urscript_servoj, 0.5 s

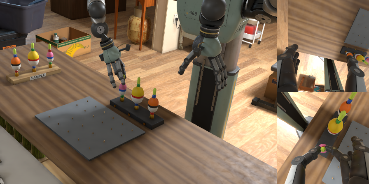R joints 99 72 -119 121 -56 18 116, 367 -242 148, -17 47 -87, 92 38 3, 6, tips 0 -12 144, 23 82 144, 0 12 146, -23 78 145. L joints 132 30 -125 103 -71 31 -113, 526 189 346, 0 0 -100, 0 -100 0, 126, tips 0 76 145, 23 -74 147, 0 -74 147, -23 -74 147. Torso joints 799. Base. Camera 1559 604 844, -75 -47 -46, -57 82 8
servoj([1.7254, 1.2512, -2.0735, 2.1187, -0.9855, 0.3203, 2.0222]) # right
rq_move(243) # right
set_thumb([0.000, -0.012, 0.144]) # right
set_index([0.023, 0.082, 0.144]) # right
set_middle([0.000, 0.012, 0.146]) # right
set_ring([-0.023, 0.078, 0.145]) # right
servoj([2.2974, 0.5317, -2.1786, 1.8056, -1.2371, 0.5491, -1.9658]) # left
rq_move(0) # left
set_thumb([0.000, 0.076, 0.145]) # left
set_index([0.023, -0.074, 0.147]) # left
set_middle([0.000, -0.074, 0.147]) # left
set_ring([-0.023, -0.074, 0.147]) # left
set_torso([0.799])
set_base([0.000, 0.000, 0.0000])

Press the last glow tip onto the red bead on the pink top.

servoj([1.7398, 1.2613, -2.0594, 2.1382, -1.0083, 0.3246, 2.0388]) # right
rq_move(255) # right
set_thumb([0.000, 0.001, 0.138]) # right
set_index([0.023, 0.081, 0.144]) # right
set_middle([0.000, -0.012, 0.136]) # right
servoj([2.3012, 0.5346, -2.1770, 1.8108, -1.2387, 0.5496, -1.9638]) # left
set_base([0.000, 0.000, 0.0005])
